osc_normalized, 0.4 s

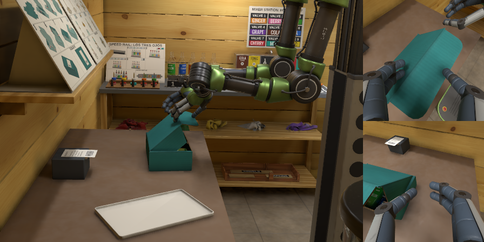R 585 -162 957, 77 28 -57, 41 -91 10, 25, tips 0 -22 146, 12 20 147, -12 20 146. L 530 42 984, 42 -50 -76, -82 -57 -7, 76, tips 0 48 145, 12 -45 147, -12 -45 147. Base. Camera 646 1706 1422, -6 -96 -27, -100 5 3

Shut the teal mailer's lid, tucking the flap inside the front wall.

[0.351, 0.223, 0.019, -0.168, 0.289, 0.244, 0.62, 0.000, 0.000, 0.000, 0.000, 0.000, 0.000, 0.000, 0.000, 0.000, 0.002, -0.001, -0.001, 0.000, 0.000, 0.000, -0.17, 0.000, -0.010, -0.001, 0.000, 0.000, 0.000, 0.000, 0.000, 0.000, 0.000, 0.000, 0.000]
